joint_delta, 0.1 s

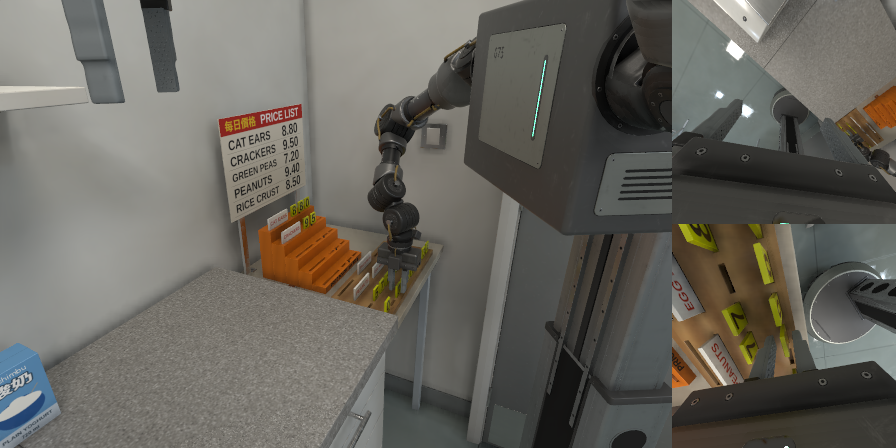R joints 41 61 -107 118 -38 -45 -113, 215 -363 845, 0 0 -100, -87 49 0, 24. L joints 140 13 -133 79 -74 52 144, 563 220 1422, 0 0 -100, 0 -100 0, 110. Torso joints 937. Base. Camera 405 584 1435, -2 -92 -38, -100 3 -2

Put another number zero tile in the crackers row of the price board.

R501499500499498501497476 L500500500500500500500500 B500500500
